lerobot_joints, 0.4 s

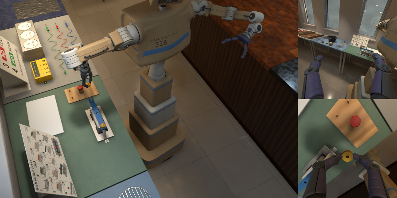R joints -29 90 -119 123 62 -17 -62, -148 -468 160, 0 0 -100, -55 83 0, 22, tips 0 -19 146, 0 20 146. L joints 16 63 8 96 -78 51 137, 347 301 449, 17 -97 -14, -96 -20 19, 126, tips 0 75 146, 0 -74 147. Torso joints 723. Base. Camera 1051 -881 1528, -49 38 -78, 59 81 3
{"right_j1.pos": -28.5, "right_j2.pos": 89.5, "right_j3.pos": -119.2, "right_j4.pos": 122.8, "right_j5.pos": 62.2, "right_j6.pos": -17.2, "right_j7.pos": -62.4, "right_grip.pos": 18, "right_thumb_x.pos": 0.0, "right_thumb_y.pos": -19.1, "right_thumb_z.pos": 145.7, "right_index_x.pos": 0.0, "right_index_y.pos": 19.6, "right_index_z.pos": 146.4, "left_j1.pos": 15.6, "left_j2.pos": 63.0, "left_j3.pos": 7.8, "left_j4.pos": 95.5, "left_j5.pos": -78.4, "left_j6.pos": 51.2, "left_j7.pos": 136.7, "left_grip.pos": 100, "left_thumb_x.pos": 0.0, "left_thumb_y.pos": 74.6, "left_thumb_z.pos": 146.0, "left_index_x.pos": 0.0, "left_index_y.pos": -74.1, "left_index_z.pos": 146.5, "t1.pos": 723.0, "forward.pos": 0.0, "left.pos": 0.0, "turn_left.pos": 0.0}

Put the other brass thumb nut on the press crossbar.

{"right_j1.pos": -26.0, "right_j2.pos": 99.0, "right_j3.pos": -113.4, "right_j4.pos": 128.0, "right_j5.pos": 51.6, "right_j6.pos": -16.6, "right_j7.pos": -97.5, "right_grip.pos": 6, "right_thumb_x.pos": 0.0, "right_thumb_y.pos": -5.2, "right_thumb_z.pos": 140.3, "right_index_x.pos": 0.0, "right_index_y.pos": -1.4, "right_index_z.pos": 138.4, "left_j1.pos": 15.6, "left_j2.pos": 63.0, "left_j3.pos": 7.7, "left_j4.pos": 95.5, "left_j5.pos": -78.5, "left_j6.pos": 51.2, "left_j7.pos": 136.7, "left_grip.pos": 100, "left_thumb_x.pos": 0.0, "left_thumb_y.pos": 74.6, "left_thumb_z.pos": 146.0, "left_index_x.pos": 0.0, "left_index_y.pos": -74.1, "left_index_z.pos": 146.5, "t1.pos": 723.0, "forward.pos": -0.1, "left.pos": 0.0, "turn_left.pos": 0.0}
